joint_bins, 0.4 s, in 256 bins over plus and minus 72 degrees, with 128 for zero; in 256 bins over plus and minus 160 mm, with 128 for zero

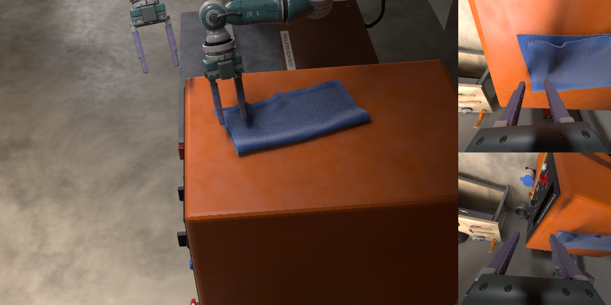R joints 87 28 -104 79 100 -35 -13, 474 -18 1309, 33 55 -77, -85 53 0, 64. L joints 71 19 -75 64 46 -95 101, 471 209 1272, 21 37 -91, -87 50 0, 40. Torso joints 939. Camera 1144 866 2166, -48 -48 -73, -67 74 -5

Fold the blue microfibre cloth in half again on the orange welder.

128 128 128 128 128 128 128 204 126 119 126 112 126 133 123 102 128
